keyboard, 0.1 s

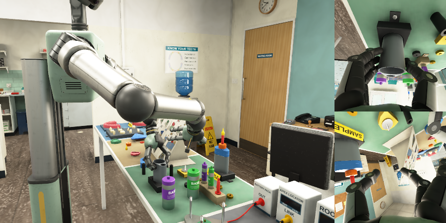R 115 325 1057, 3 58 81, -96 -20 18, 48, tips 0 -34 145, 23 102 129, 0 32 147, -23 102 129. L -40 430 1015, 19 87 -45, 91 1 40, 51, tips 0 39 145, 23 -24 147, 0 -30 146, -23 -24 147. Base. Camera 525, 0 17 98, 100 0 0

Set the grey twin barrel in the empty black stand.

R> d2 f5 s6 k2 q1 L> x15
